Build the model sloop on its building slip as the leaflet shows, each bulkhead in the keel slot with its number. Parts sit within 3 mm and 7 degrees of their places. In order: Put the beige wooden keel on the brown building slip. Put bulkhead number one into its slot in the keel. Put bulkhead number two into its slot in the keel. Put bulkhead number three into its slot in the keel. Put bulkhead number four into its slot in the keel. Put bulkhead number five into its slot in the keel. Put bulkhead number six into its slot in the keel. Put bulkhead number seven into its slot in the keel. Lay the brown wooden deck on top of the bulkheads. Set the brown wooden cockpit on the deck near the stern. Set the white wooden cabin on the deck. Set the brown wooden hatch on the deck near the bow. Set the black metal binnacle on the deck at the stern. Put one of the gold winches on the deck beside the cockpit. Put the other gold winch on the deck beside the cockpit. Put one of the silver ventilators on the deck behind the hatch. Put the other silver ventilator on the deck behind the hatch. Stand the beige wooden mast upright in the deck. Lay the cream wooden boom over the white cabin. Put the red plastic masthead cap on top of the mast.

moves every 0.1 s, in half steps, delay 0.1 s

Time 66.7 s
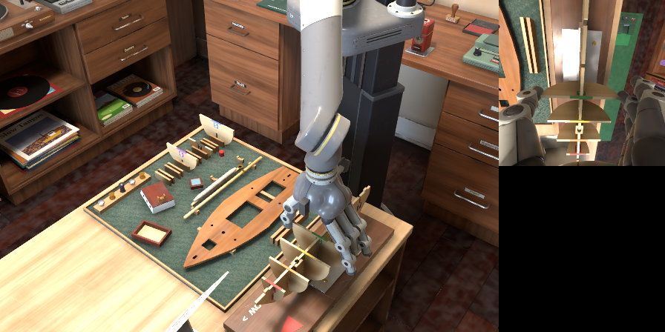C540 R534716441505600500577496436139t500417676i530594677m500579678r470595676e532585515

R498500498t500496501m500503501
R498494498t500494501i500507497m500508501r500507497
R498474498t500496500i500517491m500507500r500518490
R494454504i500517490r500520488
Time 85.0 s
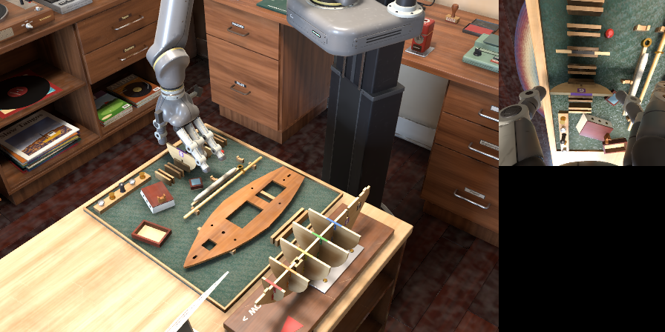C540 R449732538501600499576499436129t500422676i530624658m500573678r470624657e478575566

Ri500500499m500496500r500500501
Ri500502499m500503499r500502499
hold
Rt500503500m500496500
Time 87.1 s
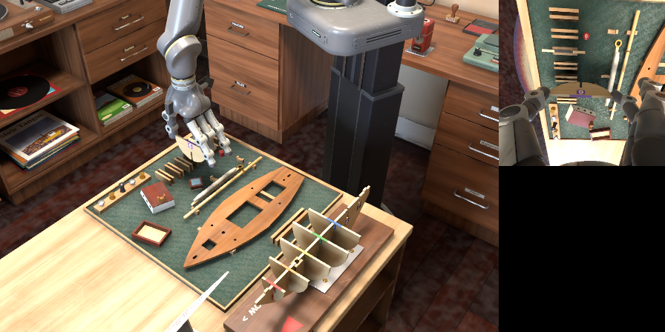C540 R463718528501600499576499436112t500429676i530603672m500564678r470605672e492562561

R598476425500498498500i500496502r500498501e577464454
R600478425i500497501r500498501
R600478425
R600478423t500510501i500497501
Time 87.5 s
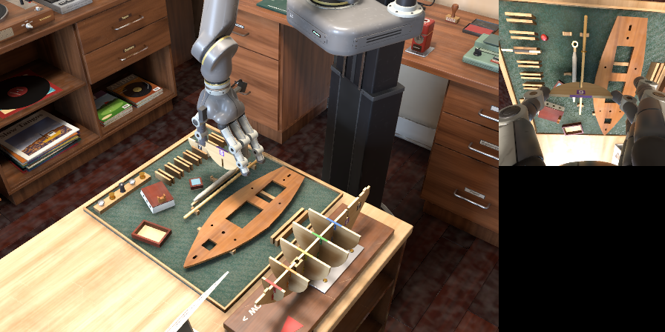C540 R486713511501600499577499436112t500430676i530598675m500565678r470600674e507557551

R598480425
R598480423
R600480423
R600480425
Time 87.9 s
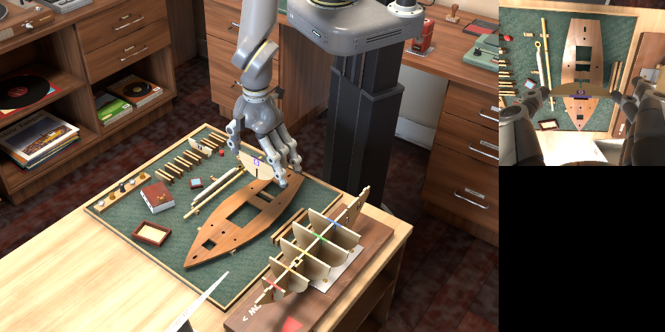C540 R508707494501600499577499436112t500429676i530596676m500564678r470599675e521555543

R600478425
R600480425
R600480423
R600480423e569504476
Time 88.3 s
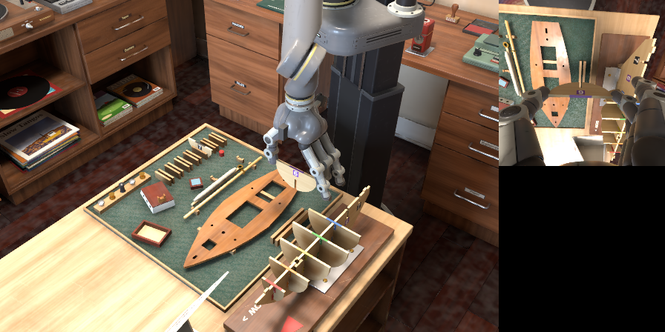C540 R530702478501600499577499436112t500429676i530596676m500564678r470599675e534556536

R596480427
R580484440
R555490458
R525498477
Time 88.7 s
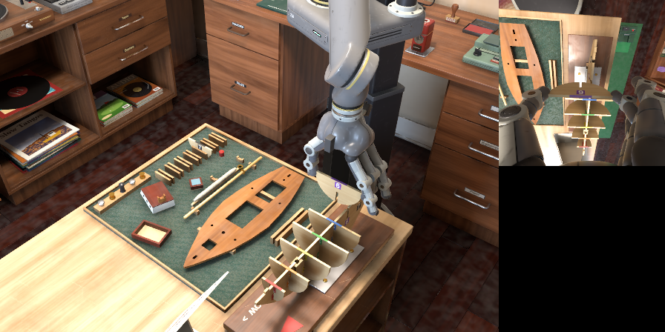C540 R550698463501600499577499436112t500429676i530596676m500564678r470599675e544559531

R504504492
R496506500
R496506500
hold
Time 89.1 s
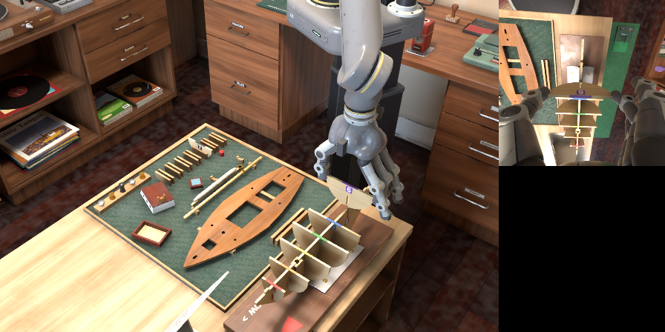C540 R552698461501600499577498436112t500429676i530596676m500564678r470599675e544560530

hold
R498502500
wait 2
R498508500500502500500
R498514500
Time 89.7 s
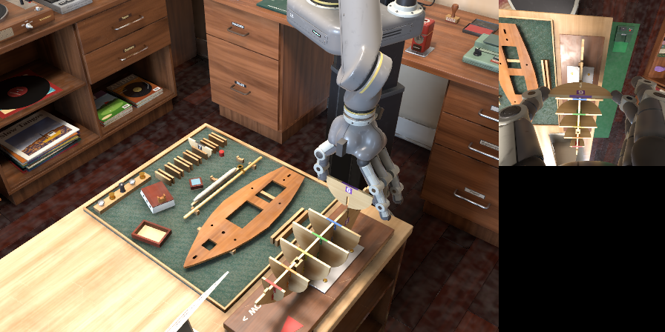C540 R552698461501600499577498436112t500429676i530596676m500564678r470599675e544560530

R498514500
R498510498498500500500
R498508498
R498506500
